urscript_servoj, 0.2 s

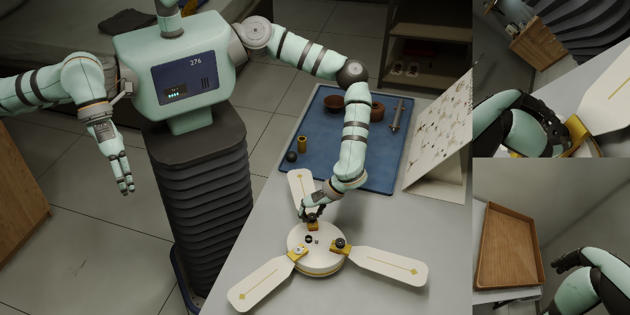R joints 99 79 -64 109 118 -101 85, 470 -240 1337, 0 0 -100, 100 0 0, 81, tips 13 -10 103, 18 89 104, 3 90 105. L joints 57 57 -81 81 140 -64 -75, 420 221 899, 0 0 -100, 28 96 0, 18, tips 17 -24 104, 18 -55 105, 3 -53 105. Torso joints 372. Base. Camera 1167 -215 1938, -71 21 -67, 37 92 -10
servoj([1.7350, 1.3835, -1.1150, 1.8982, 2.0552, -1.7682, 1.4867]) # right
rq_move(0) # right
set_thumb([0.013, -0.010, 0.103]) # right
set_index([0.018, 0.089, 0.104]) # right
set_middle([0.003, 0.090, 0.105]) # right
servoj([0.9866, 0.9908, -1.4129, 1.4093, 2.4476, -1.1253, -1.3054]) # left
rq_move(199) # left
set_thumb([0.017, -0.024, 0.104]) # left
set_index([0.018, -0.055, 0.105]) # left
set_middle([0.003, -0.053, 0.105]) # left
set_torso([0.372])
set_base([0.000, 0.000, 0.0000])

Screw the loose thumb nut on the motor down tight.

servoj([1.7355, 1.3824, -1.1152, 1.8972, 2.0554, -1.7688, 1.4869]) # right
servoj([0.9947, 0.9521, -1.4067, 1.3563, 2.4780, -1.2380, -1.3718]) # left
rq_move(247) # left
set_thumb([0.012, -0.046, 0.096]) # left
set_index([0.017, -0.039, 0.100]) # left
set_middle([0.004, -0.047, 0.102]) # left
set_base([0.000, 0.000, -0.0002])
